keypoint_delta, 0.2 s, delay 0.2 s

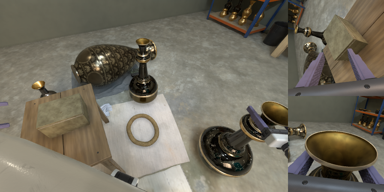R 517 471 315, 8 18 98, 100 0 -8, 89. L -460 361 224, 58 58 57, 0 70 -71, 60. Head 20 50. Camera 993, 0 76 64, 100 0 0

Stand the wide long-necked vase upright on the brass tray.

R499505498461504502539503495 L500500500
